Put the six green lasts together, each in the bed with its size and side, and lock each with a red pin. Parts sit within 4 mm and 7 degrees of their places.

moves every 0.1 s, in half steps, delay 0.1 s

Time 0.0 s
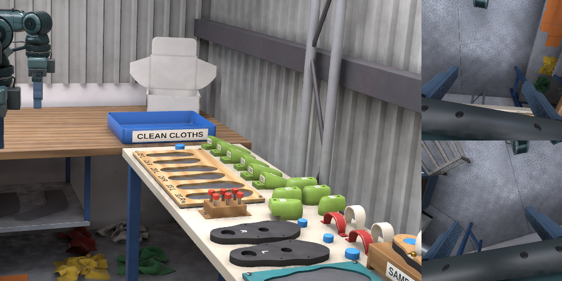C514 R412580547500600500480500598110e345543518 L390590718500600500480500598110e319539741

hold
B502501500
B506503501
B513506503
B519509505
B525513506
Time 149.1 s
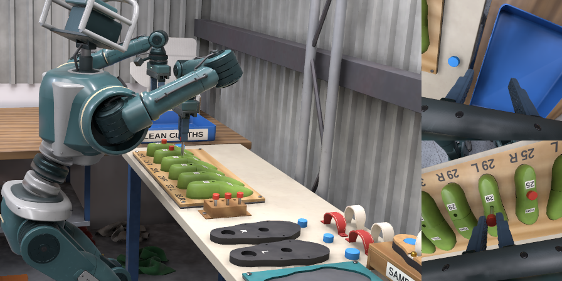C514 R489625772500600500466500594017e515557703 L462612865500600501458499591060e392586869

R500534500
R500540500
R500540500
R502532500
R500522500e501504504
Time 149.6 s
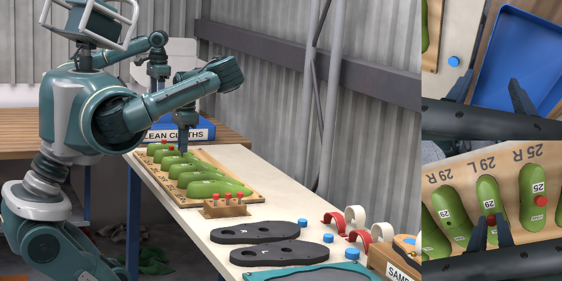C514 R489634772500600500466500594017e517561705 L462612865500600501458499591060e392586869

R500510500
R500502500
hold
hold
R500502500500500502510
R500502500500500500508
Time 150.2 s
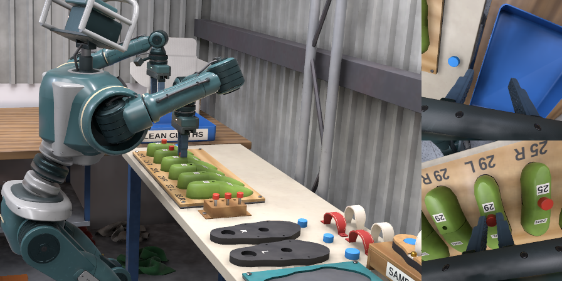C514 R489637772500600500466500594017e517562705 L462612865500600501458499591060e392586869

R500500500500500500500
hold
R500490498
R503478495
R508472475
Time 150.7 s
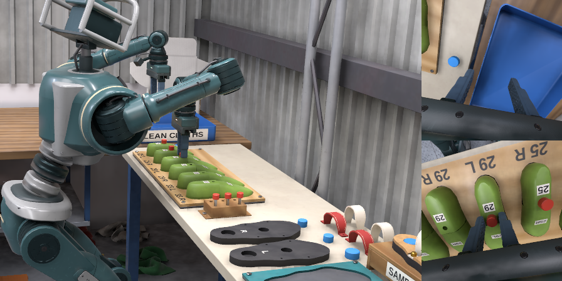C514 R489637772500600500466500594025e517562705 L462612865500600501458499591060e392586869

R517474444
R525482417
R530492402e506500393
R531500398e500506385
R532500396e492516381
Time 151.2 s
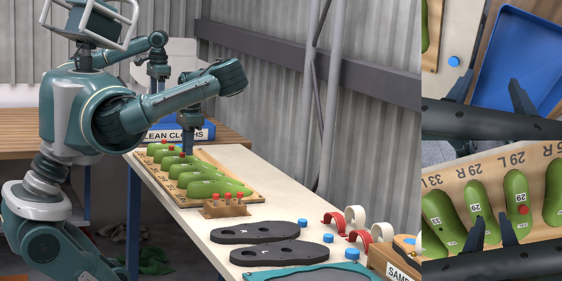C514 R494631755500600500466500594025e518560685 L462612865500600501458499591060e392586869

R532500396e484524380
R531502398e476530380
R532502396e466538379
R532500395e453546381
R532500396e443552389
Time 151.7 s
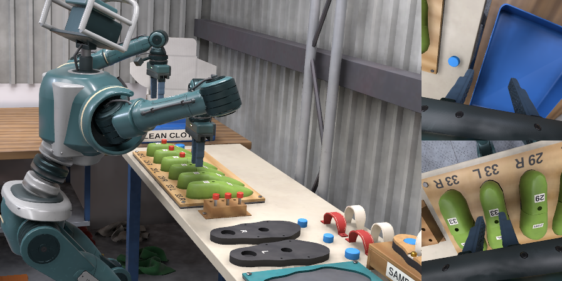C514 R502631726500600500466500594025e512568652 L462611865500600501458499591060e392586869

R532502395e434562395
R532502396500498500500e426568409
R532500396
R531502398
R532508403
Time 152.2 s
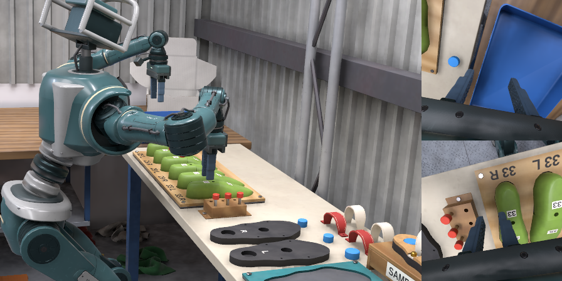C514 R510631698500600501465499594025e492585624 L462612865500600501458499591060e392586869

R526510420
R518508447
R511506470
hold
hold
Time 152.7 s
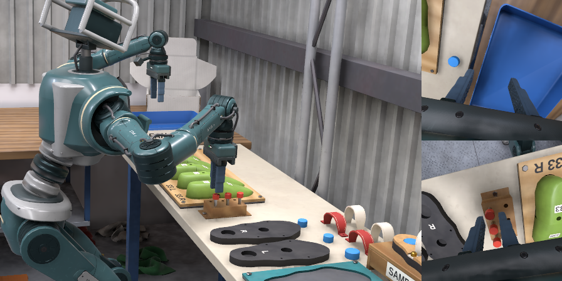C514 R515633679500600501465499594025e478598616 L462612865500600501458499591060e392586869

hold
R500508500
R498518500
R498524500
R498522500
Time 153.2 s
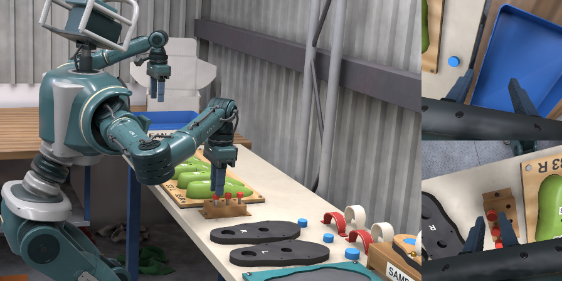C514 R515635679500600500465500594025e477598616 L462612865500600501458499591060e392586869

R500514500
hold
hold
R500498500500500500476
hold
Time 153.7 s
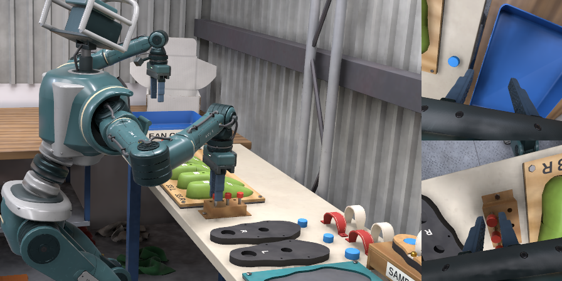C514 R515638679500600500465500594025e476598616 L462612865500600501458499591060e392586869

hold
hold
R500498500
R500484500
R502464500
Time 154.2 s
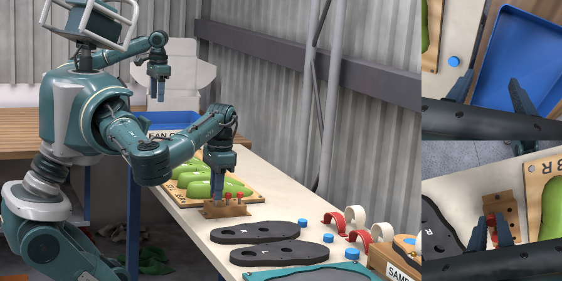C514 R515638679500600500465500594017e476598616 L462612865500600501458499591060e392586869

R502434502
R497414512
R488430544
R480458580
R475482599e568428550
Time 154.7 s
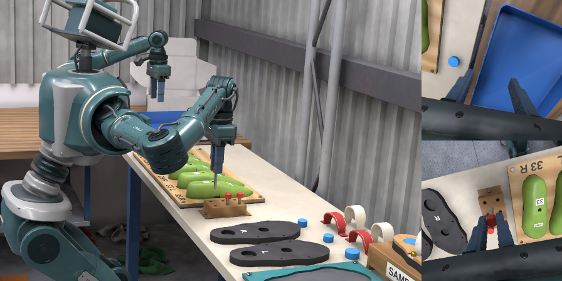C514 R513621686500600500465500594017e484592619 L462612865500600501458499591060e392586869

R472496604e566422562
R472500606e564424572
R474502607e561430584
R474502607e556436595
R473502609500500500500e552440606
